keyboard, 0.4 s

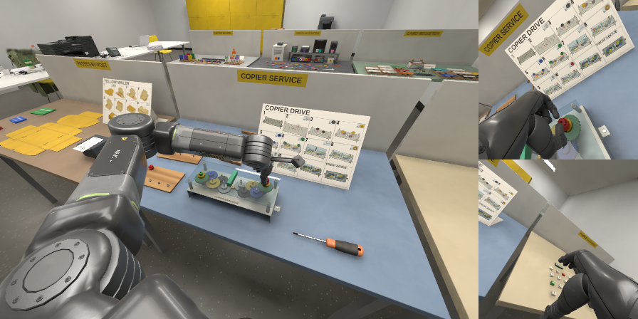R 565 363 -20, 24 91 35, 51 -42 75, 96, tips 15 -12 123, 21 106 124, 4 106 125, -13 107 122, -28 104 102. L 81 461 440, 0 100 0, -28 0 -96, 2, tips 18 -34 107, 18 -59 108, 6 -43 74, -10 -40 66, -21 -39 60. Base. Head 37 38. Camera 586, -2 64 77, 100 3 0

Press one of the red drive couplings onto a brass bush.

L> f3 x2 thumb -1 2 2 index -1 -4 2 ring 1 0 0 little 1 -1 0
